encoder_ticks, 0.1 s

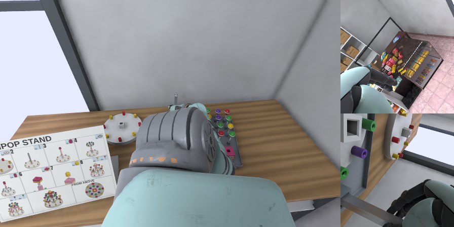R joints -27 18 69 78 96 -43 -119, 31 -766 112, 6 -85 -52, 100 5 3, 10, tips 13 28 104, 20 50 105, 5 50 105. L joints 105 90 -62 108 131 -108 80, 414 292 606, 0 0 -100, -100 0 0, 81, tips 13 10 103, 18 -89 104, 3 -90 105. Torso joints 431. Base. Head -85 44. Camera -1 -83 719, 6 -72 -69, -100 -9 0
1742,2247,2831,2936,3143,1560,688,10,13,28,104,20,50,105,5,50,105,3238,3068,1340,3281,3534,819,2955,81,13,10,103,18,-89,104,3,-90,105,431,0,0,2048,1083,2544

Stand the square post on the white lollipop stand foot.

1731,2247,2827,2956,3132,1561,715,0,14,38,101,19,44,103,5,45,103,3238,3069,1340,3281,3534,819,2955,81,13,10,103,18,-89,104,3,-90,105,431,0,0,2048,1083,2544
